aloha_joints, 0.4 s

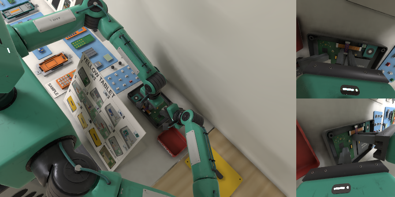R joints 65 56 -86 103 107 -50 32, 539 -176 20, -1 66 -75, 0 75 66, 0. L joints 88 2 -109 88 89 -71 87, 510 -109 22, -1 0 -100, 0 100 0, 13. Torso joints 609. Base. Camera 113 -391 948, 40 30 -87, 74 -66 11
[1.539, 0.027, -1.894, 1.533, 1.554, -1.242, 1.515, 0.12, 1.127, 0.975, -1.496, 1.802, 1.866, -0.866, 0.565, 0.00, 0.609, 0.000, 0.000, 0.000]

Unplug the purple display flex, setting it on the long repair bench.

[1.547, 0.029, -1.884, 1.535, 1.563, -1.252, 1.510, 0.00, 1.122, 0.964, -1.510, 1.789, 1.844, -0.863, 0.573, 0.00, 0.608, 0.000, 0.000, 0.000]
